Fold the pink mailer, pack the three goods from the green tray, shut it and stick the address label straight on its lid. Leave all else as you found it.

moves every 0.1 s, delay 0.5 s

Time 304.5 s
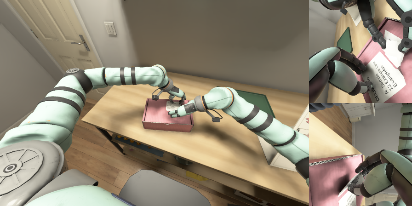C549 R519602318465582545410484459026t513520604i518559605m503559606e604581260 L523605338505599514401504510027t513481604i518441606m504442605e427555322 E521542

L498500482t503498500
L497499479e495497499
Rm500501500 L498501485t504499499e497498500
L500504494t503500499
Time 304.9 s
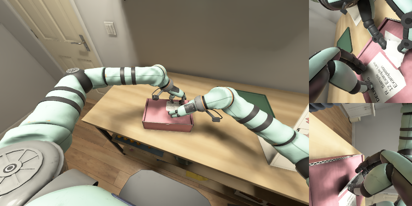C549 R519602318465582545410484459026t513520604i518559605m503558605e604581260 L523605338505599514401504509026t511481605i518441606m504442605e427555322 E521542

L500504498t503501500
Ri500499500
hold
Lt505501500
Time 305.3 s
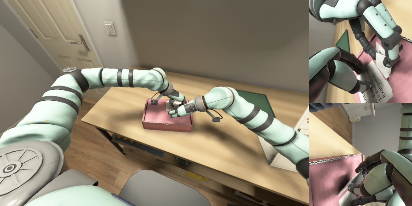C549 R519602318465582545410484459026t513520604i518559605m503558605e604581259 L522605331505599514401504510025t512479605i518441606m504442605e425554321 E521542

Li500500499
hold
R498499498 Lt506501501
R496499498
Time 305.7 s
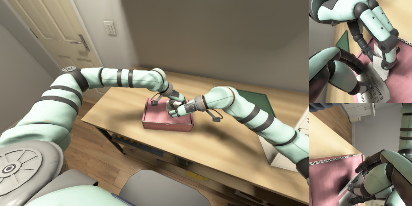C549 R519602318465582545410484459026t513520604i518559605m503559605e604581259 L522605331505599514401504510025t511479604i518441606m504442605e425553321 E521542

R496498498 Lt507501502i500500501
R496498497i500502500
R495498497 Lt507501501
R494498497i500505500
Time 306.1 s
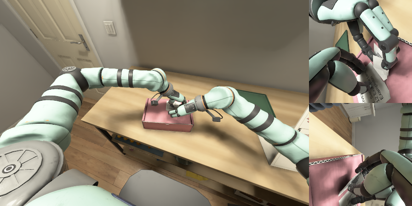C549 R519602318465582545410484459026t513520604i518558605m503559605e604581259 L522605331505599514401504510025t511479603i518442605m504442605e425553321 E521542

R494498497i500507501 Lt507502500
R496499498i500505501
R498499499i500501500
Ri500499500 Lt505503501
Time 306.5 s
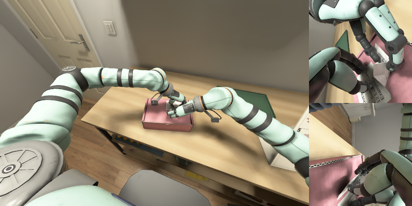C549 R517602317465582545410484459024t513520605i518554604m503559605e603581260 L522604331505599514401504510025t512479605i518441606m504442605e425553321 E521542

hold
hold
R498497493
R496496487 Lt505503501
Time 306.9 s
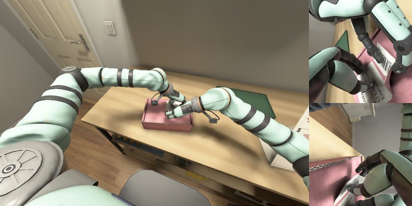C549 R515602317465582545410484459027t513520605i518560605m503559605e603581260 L522604331505599514401504510025t513479604i518442606m504442605e425553321 E521542

R497494485
R500491484
R510483481
R521474480 Lt505504501
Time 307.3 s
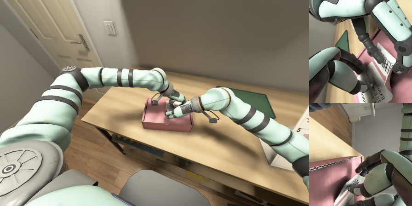C549 R515602316465582545410484459027t513520604i518559605m503559605e602581260 L522604331505599514401504510025t513479604i518442606m504442605e425553321 E521542

R528473482
R533475485
R539479489
R543481494
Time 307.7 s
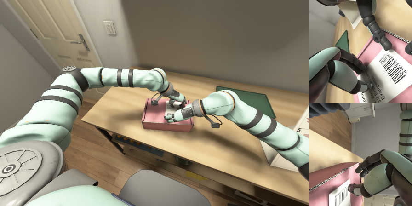C549 R515599309465582545410484459027t513520604i518559605m503559605e605581258 L522604331505599514401504510025t513479604i518442606m504442605e425553321 E521542

R546482496
R543484496
R526490497 Lt504504501
R508496499500500500500
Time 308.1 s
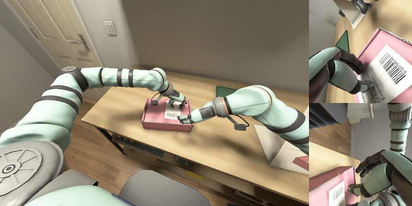C549 R528588303465582546410484459027t513520605i518559605m503559605e615575251 L522604331505599514401504510025t513480605i518442606m504442605e425553321 E521542

hold
R499499501 Lt505503500
L498503499
L498497499
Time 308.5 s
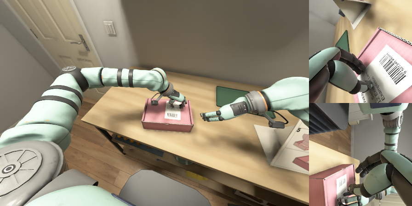C549 R546581301465582545410484459027t513520605i518559605m503559605e623569239 L522604331505599514401504510026t513480605i518442606m504442605e425553321 E521542

L498492498
L496492494t500501500
L492497488t496498500
L488503485
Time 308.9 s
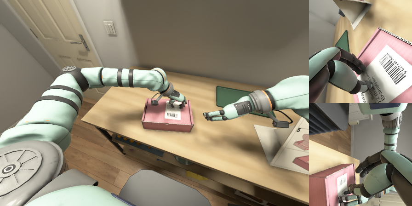C549 R547581301465582545410484459027t513520605i518559605m503559605e624569238 L522604331505599514401504510026t513480604i518442606m504442605e425553321 E521542

L487506485t497498500
L492507490
L497506496
L499505499
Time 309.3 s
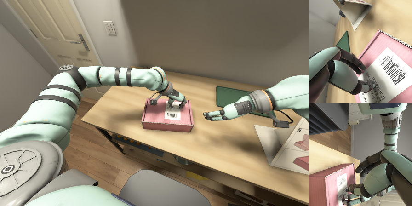C549 R547581301465582545410484459027t513520605i518559605m503559605e624568238 L521602329505599514401504510028t516483605i518442606m504442605e424552320 E521542

hold
R500499500 Lt503501500
hold
hold
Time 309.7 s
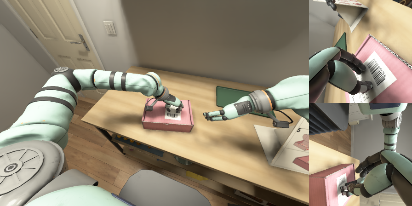C549 R547581301465582545410484459027t513520605i518559605m503559605e624569238 L517605324506599514401504510026t511480604i518442606m504442605e420553319 E521542

L500503499t504501501
L499498495
L498493490i500499499
L498496485
L497502483t499500500
L498506488t498499500i500500501
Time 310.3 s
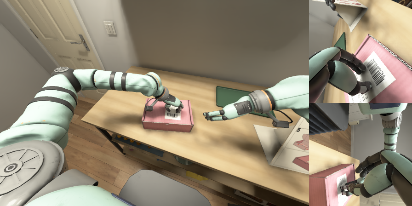C549 R548581301465582545410484459027t513520605i518559605m503559605e624569238 L517605324505599514401504510025t511480604i518442606m504442605e420553320 E521542

L499506496i500500501
hold
hold
Lt503500500
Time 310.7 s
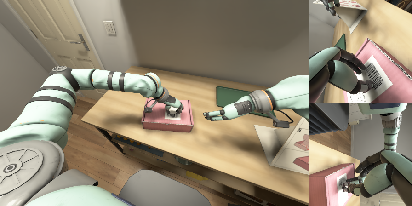C549 R547581301465582545410484459027t513520605i518559605m503559605e624568237 L517604320505599514401504510027t515481605i518441605m504442605e419552319 E521542

hold
hold
L500504500t503500500
L500503500
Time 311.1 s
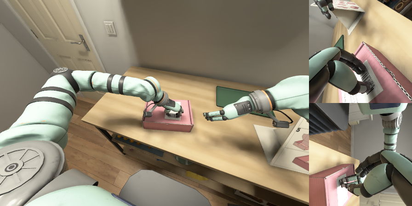C549 R548581301465582546410484459027t513520605i518559605m503559605e624569238 L516605318505599514401504510026t511480604i518441606m504442605e419553319 E521542

L500502500
L500501500t504499501
Li500501499
Lt504499501
hold
L500500500i500499500
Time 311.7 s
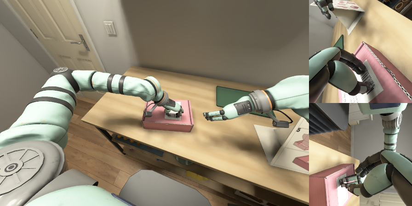C549 R548581301465582545410484459027t513520605i518559605m503559605e624569238 L516605318505599514401504510026t511480604i518441606m504442605e419553319 E521542

L498488500500499499500t504499500
L494475501t504501500i500498500m500498500
L478472505498498498500t499501500i500498501
L461477509497496497500t498503500i500498501m500497501
L451481512496495497500i500498500m500498500
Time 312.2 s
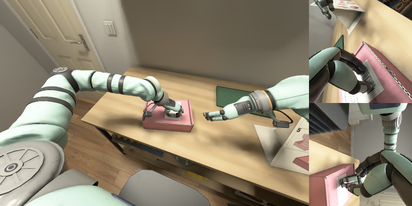C549 R547581301465582545410484459027t513520605i518559605m503559605e624568238 L516605318505599514401504510026t512480605i518442605m504442605e419553319 E521542

L448482514496495497500t498503500
L449482514496495497500i500498500m500498500
L449483514496495497500t499502500
L450483514496495497500t500503499i500497500m500497500
